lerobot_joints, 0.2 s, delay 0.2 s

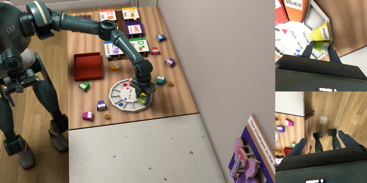R joints 104 14 -85 93 -76 98 -100, 417 2 227, 0 0 -100, 0 -100 0, 110. L joints 73 56 -75 57 -98 86 -69, 529 496 32, 0 0 -100, 93 36 -1, 48. Torso joints 319. Base. Camera 1372 -56 1173, -58 36 -73, 53 85 0
{"right_j1.pos": 103.7, "right_j2.pos": 14.3, "right_j3.pos": -84.5, "right_j4.pos": 92.7, "right_j5.pos": -76.2, "right_j6.pos": 98.1, "right_j7.pos": -99.9, "right_grip.pos": 100, "left_j1.pos": 73.3, "left_j2.pos": 56.4, "left_j3.pos": -75.2, "left_j4.pos": 57.2, "left_j5.pos": -97.8, "left_j6.pos": 85.9, "left_j7.pos": -68.9, "left_grip.pos": 44, "t1.pos": 319.1, "forward.pos": 0.0, "left.pos": 0.0, "turn_left.pos": 0.0}

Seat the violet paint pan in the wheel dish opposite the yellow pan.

{"right_j1.pos": 103.7, "right_j2.pos": 14.3, "right_j3.pos": -84.5, "right_j4.pos": 92.7, "right_j5.pos": -76.2, "right_j6.pos": 98.1, "right_j7.pos": -99.9, "right_grip.pos": 100, "left_j1.pos": 73.4, "left_j2.pos": 56.6, "left_j3.pos": -75.2, "left_j4.pos": 57.6, "left_j5.pos": -97.9, "left_j6.pos": 86.1, "left_j7.pos": -68.7, "left_grip.pos": 51, "t1.pos": 319.0, "forward.pos": 0.0, "left.pos": 0.0, "turn_left.pos": 0.0}
